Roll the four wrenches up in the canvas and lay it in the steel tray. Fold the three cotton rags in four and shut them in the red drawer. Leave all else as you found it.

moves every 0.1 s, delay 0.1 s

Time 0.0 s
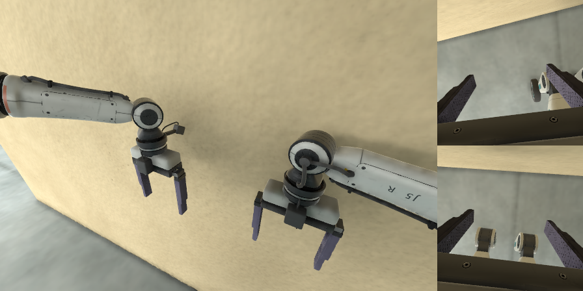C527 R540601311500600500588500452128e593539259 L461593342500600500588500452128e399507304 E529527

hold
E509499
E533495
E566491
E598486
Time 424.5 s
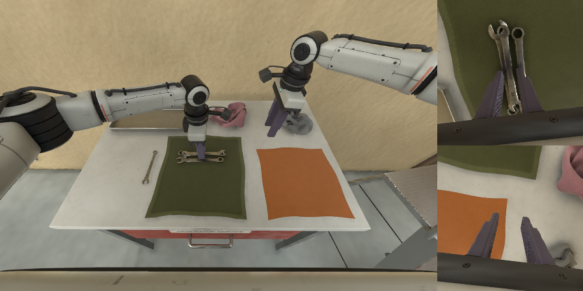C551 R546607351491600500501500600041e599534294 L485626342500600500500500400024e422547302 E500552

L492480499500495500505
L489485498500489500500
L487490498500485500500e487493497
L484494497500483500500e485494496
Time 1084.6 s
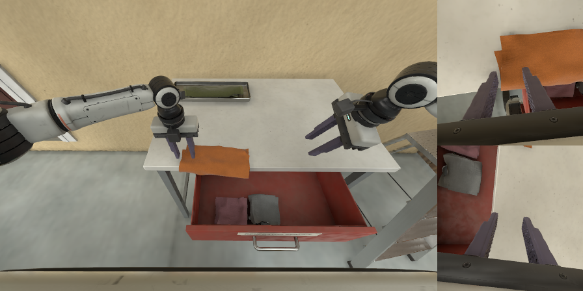C551 R573604331483595526503474597044e632544256 L471627338504600500600496499044e407551296 E500552

L499510500500500499500
L499509501
L499506501
L500505500
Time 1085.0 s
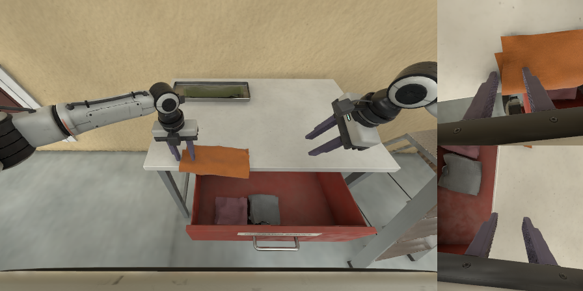C551 R573604331483595526503474597044e632544256 L470631338505600500600495499044e407552295 E500552

hold
hold
hold
L501503500500500499497
hold
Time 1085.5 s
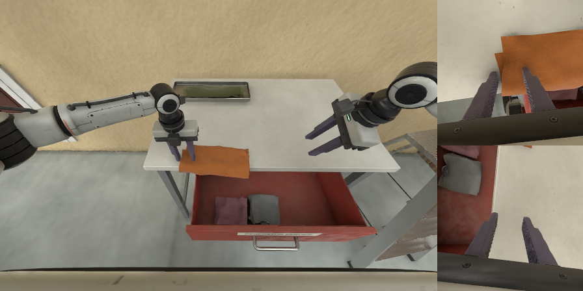C551 R573604331483595526503474597044e632544256 L470631339504600500600496499045e407553295 E500552

L502503500
L503503500
L505503500500500498490
L506503500500500497485
L506503499
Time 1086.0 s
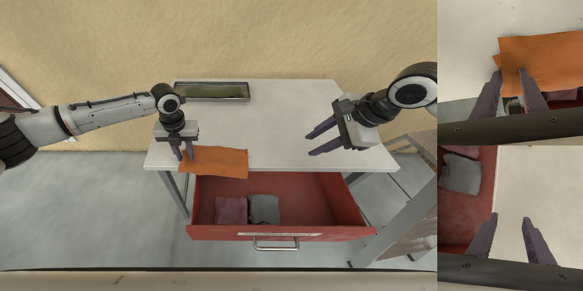C551 R573604331483595526503474597044e632544256 L471631339505600500600495499029e407553295 E500552

L505503499500500498494
L507503499500500497500
L506503499500500496494
L507503499500500496500
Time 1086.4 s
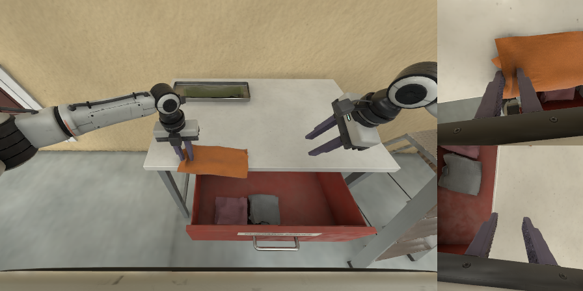C551 R573604331483595526503474597044e632544256 L472631339507600500600493499018e407553295 E500552

L506503499500500496495
L507503499500500496500
L506503499500500496497
L507503499500500496500
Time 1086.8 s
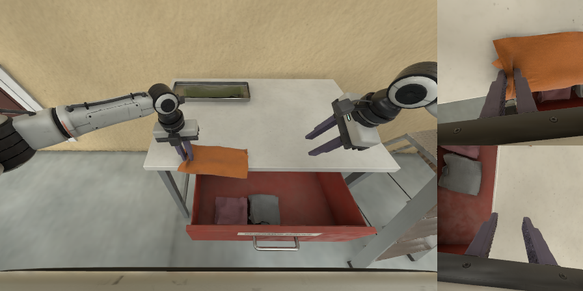C551 R573604331483595526503474597044e632544256 L473631339510599500599490499013e406554295 E500552

L506503499500500496500
hold
hold
hold
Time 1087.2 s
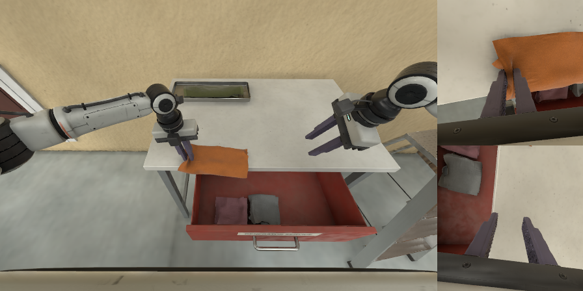C551 R573604331483595526503474597044e632544256 L473631339512599500599488499014e405554294 E500552

L507503499500500498493
L508502499500500498493
L507502499500500498493
hold
